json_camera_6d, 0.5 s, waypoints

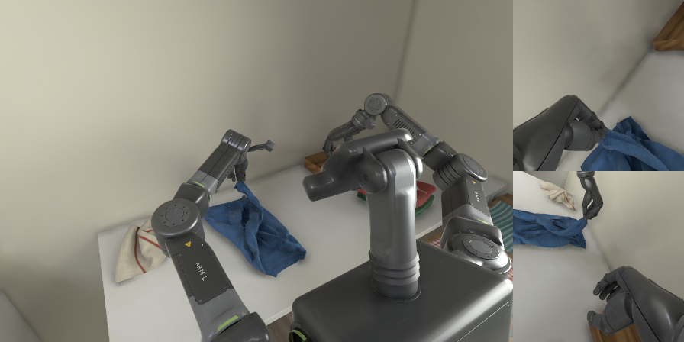R 287 -47 1030, 5 86 51, -95 -12 30, 28, tips 15 25 124, 21 69 125, 4 68 125, -12 69 122, -27 71 109. L -51 25 1011, 4 82 58, 14 57 -81, 0, tips 13 -45 123, 22 -47 125, 4 -53 127, -13 -47 122, -27 -49 110. Base. Camera 675, -5 -86 -51
{"right": {"position": [0.287, -0.047, 1.030], "rotation": [-0.321, 0.501, -0.803, -0.945, -0.122, 0.302], "gripper": 0.028, "thumb": [0.015, 0.025, 0.124], "index": [0.021, 0.069, 0.125], "middle": [0.004, 0.068, 0.125], "ring": [-0.012, 0.069, 0.122], "little": [-0.027, 0.071, 0.109]}, "left": {"position": [-0.051, 0.025, 1.011], "rotation": [0.990, -0.110, 0.093, 0.139, 0.568, -0.811], "gripper": 0.000, "thumb": [0.013, -0.045, 0.123], "index": [0.022, -0.047, 0.125], "middle": [0.004, -0.053, 0.127], "ring": [-0.013, -0.047, 0.122], "little": [-0.027, -0.049, 0.110]}, "base": [0.000, 0.000, 0.000]}

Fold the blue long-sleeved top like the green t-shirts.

{"right": {"position": [0.287, -0.047, 1.030], "rotation": [-0.321, 0.501, -0.803, -0.946, -0.122, 0.302], "gripper": 0.028, "thumb": [0.015, 0.025, 0.125], "index": [0.021, 0.069, 0.125], "middle": [0.004, 0.068, 0.125], "ring": [-0.013, 0.069, 0.122], "little": [-0.028, 0.070, 0.109]}, "left": {"position": [-0.099, 0.066, 1.042], "rotation": [0.953, -0.192, 0.235, 0.303, 0.577, -0.758], "gripper": 0.000, "thumb": [0.020, -0.078, 0.104], "index": [0.018, -0.028, 0.115], "middle": [0.005, -0.040, 0.120], "ring": [-0.013, -0.047, 0.122], "little": [-0.027, -0.050, 0.110]}, "base": [0.000, 0.000, 0.000]}
